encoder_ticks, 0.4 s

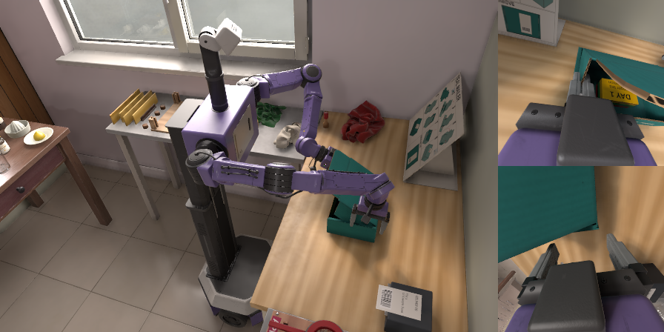R joints 102 13 50 53 -28 -87 -34, 627 -154 116, -9 0 -100, 100 -4 -9, 94. L joints 91 43 56 125 -154 -88 141, 533 127 122, 90 -4 -42, -3 -100 3, 6. Torso joints 824. Base. Camera 611 -1069 1219, -31 68 -66, 94 32 -11
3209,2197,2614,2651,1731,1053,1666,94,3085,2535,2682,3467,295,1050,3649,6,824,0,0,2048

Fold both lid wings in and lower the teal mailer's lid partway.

3179,2180,2633,2640,1702,1068,1679,94,3085,2536,2681,3467,294,1052,3650,0,824,0,0,2048
